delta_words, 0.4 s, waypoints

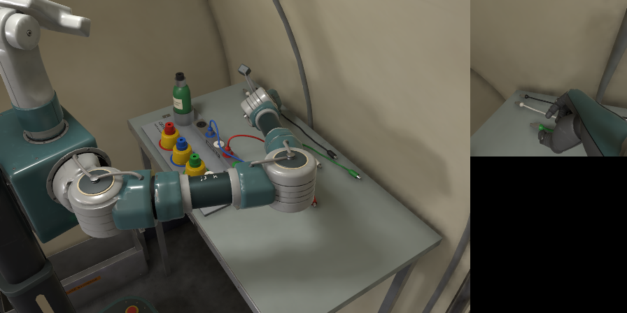R 61 733 1041, -40 71 58, 82 -1 58, 13, tips 15 27 124, 15 67 125, 6 43 74, -10 40 66, -21 39 59. Base. Camera 794, 0 67 74, 100 0 0

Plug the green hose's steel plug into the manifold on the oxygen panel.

R left 9 down 49 away 36 tipaway 1 cw 1 tipleft 1 open 1t500499500i500500500m500500500r500500500l500500500
